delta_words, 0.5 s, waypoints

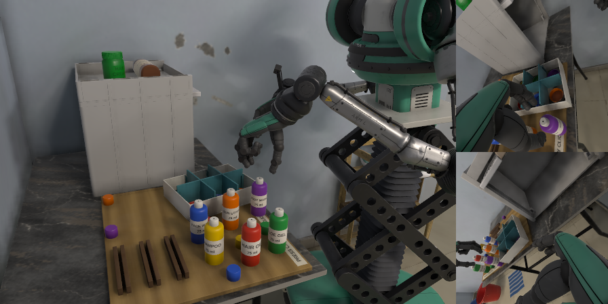R 141 312 1055, 12 20 -97, -93 37 -4, 96, tips 15 -12 123, 21 106 124, 4 106 125, -13 107 122, -28 104 102. L 76 310 714, 0 100 0, 81 0 -58, 46, tips 15 -16 125, 24 -77 125, 6 -77 125, -10 -40 66, -21 -39 59. Base. Camera 1146, 0 37 93, 100 -1 0

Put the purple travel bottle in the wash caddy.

R right 0t500500500 L down 55 tipaway 0t500499500i500500500m500500500l500500500 B500500500
